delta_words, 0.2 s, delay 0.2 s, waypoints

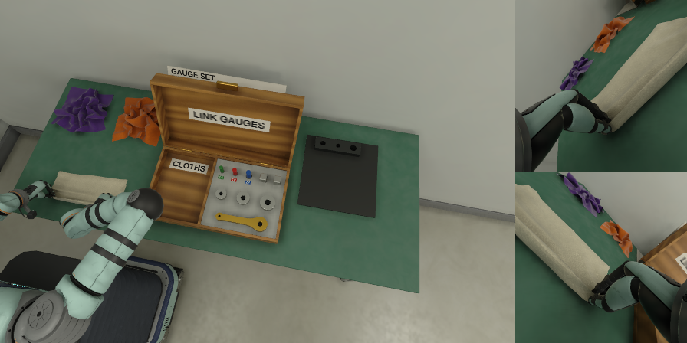R -541 1080 281, 0 100 0, 19 0 98, 0, tips 14 31 105, 18 42 105, 3 41 105. L -774 1081 326, 0 100 0, -19 0 -98, 0, tips 10 -33 106, 18 -40 105, 4 -42 106. Base. Camera 1107, 0 93 36, 100 0 0

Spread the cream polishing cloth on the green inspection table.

R down 10 near 6 tipright 1t502528487i498483491m501492496 L left 2 down 10 near 6 cw 1t506467485i497519490m500511494 B500501500
